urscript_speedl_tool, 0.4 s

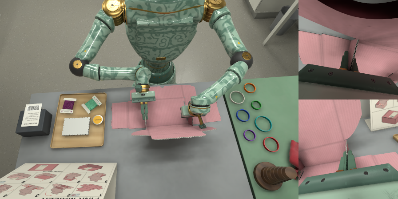R -7 841 325, 9 41 -91, -100 1 -10, 2. L 213 881 349, -1 99 15, -100 0 -8, 2. Base. Camera 911, 1 89 45, 100 -2 0

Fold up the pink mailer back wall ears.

speedl(in_tool([0.000, -0.001, -0.001, 0.01, -0.01, 0.01]), a=5) # right
rq_move(162) # right
speedl(in_tool([0.000, 0.000, 0.000, 0.00, 0.00, 0.00]), a=5) # left
rq_move(254) # left
set_base([0.000, 0.000, 0.000])
